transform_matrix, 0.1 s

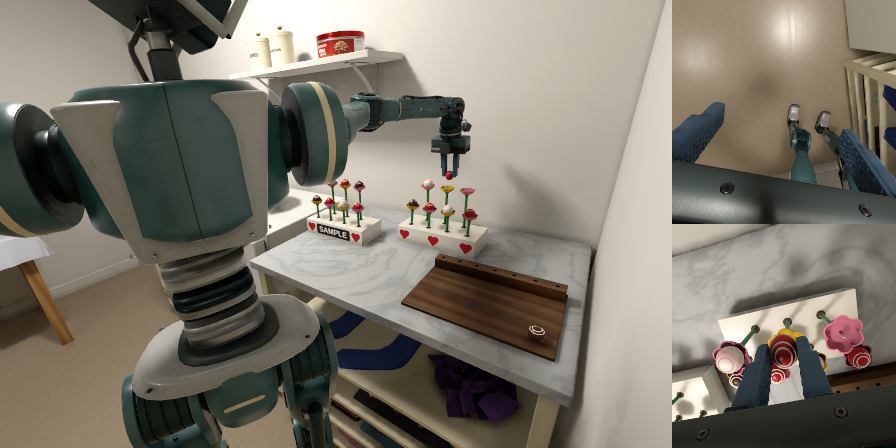R 302 -761 241, 5 -10 -99, -89 -46 0, 25. L 473 317 269, 0 0 -100, 0 -100 0, 110. Base. Camera -513 -33 508, 87 -32 -38, -38 -92 -8
right matrix: 0.456 -0.888 0.055 0.302 -0.883 -0.459 -0.099 -0.761 0.113 -0.003 -0.994 0.241; gripper: 0.025
left matrix: 1.000 0.001 0.000 0.473 0.001 -1.000 0.000 0.317 0.000 0.000 -1.000 0.269; gripper: 0.110
base: 0.000 0.000 0.000

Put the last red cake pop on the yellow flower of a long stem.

right matrix: 0.456 -0.888 0.058 0.302 -0.882 -0.460 -0.104 -0.761 0.119 -0.004 -0.993 0.240; gripper: 0.023
